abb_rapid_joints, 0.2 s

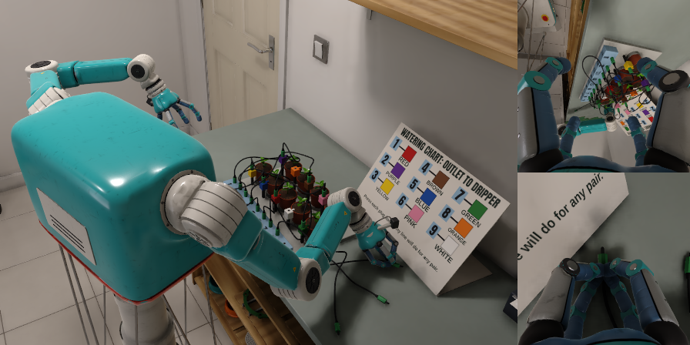R joints 27 16 -11 75 -23 -95 -140, 520 -434 29, 18 -67 -72, -81 31 -50, 1, tips 0 -6 118, 5 0 118, 0 9 121, -10 0 120. L joints 35 77 -30 126 93 -65 -84, 395 254 237, 22 -49 -84, 74 65 -18, 99, tips 0 56 123, 56 0 123, 0 -56 123, -56 0 124. Torso joints 526. Base. Camera -406 -787 1003, 60 54 -59, 67 -74 0
T_ROB_R: MoveAbsJ [27.2,16.5,-11.1,75.5,-22.9,-95.0,-140.4], vmax, fine, tool0;
T_ROB_R: g_MoveTo 0.8;
T_ROB_R: Set_thumb [0.0,-5.5,118.0];
T_ROB_R: Set_index [5.4,0.0,117.8];
T_ROB_R: Set_middle [0.0,8.7,120.5];
T_ROB_R: Set_ring [-9.9,0.0,120.3];
T_ROB_L: MoveAbsJ [34.7,77.1,-30.2,126.5,92.6,-65.1,-84.4], vmax, fine, tool0;
T_ROB_L: g_MoveTo 99.0;
T_ROB_L: Set_thumb [0.0,56.4,123.3];
T_ROB_L: Set_index [56.0,0.0,123.5];
T_ROB_L: Set_middle [0.0,-56.1,123.4];
T_ROB_L: Set_ring [-56.1,0.0,123.6];
Set_torso [525.7];
Set_base [0.0,0.0,0.0];

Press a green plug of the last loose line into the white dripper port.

T_ROB_R: MoveAbsJ [27.4,16.9,-10.9,77.3,-22.7,-96.8,-141.4], vmax, fine, tool0;
T_ROB_R: g_MoveTo 0.0;
T_ROB_R: Set_thumb [0.0,5.4,111.0];
T_ROB_R: Set_index [-13.1,0.0,104.6];
T_ROB_R: Set_middle [0.0,-15.3,102.4];
T_ROB_R: Set_ring [14.1,0.0,103.2];
T_ROB_L: g_MoveTo 99.5;
T_ROB_L: Set_thumb [0.0,56.0,123.2];
T_ROB_L: Set_index [55.9,0.0,123.3];
T_ROB_L: Set_middle [0.0,-56.0,123.2];
T_ROB_L: Set_ring [-55.8,0.0,123.4];
